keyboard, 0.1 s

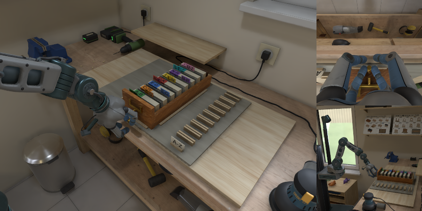R -109 559 547, 34 87 36, -9 -35 93, 23, tips 0 -22 157, 28 0 159, 0 20 157, -20 0 158. Base. Camera 604, 1 65 76, 100 -2 0

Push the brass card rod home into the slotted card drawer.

> d4 w4 x15
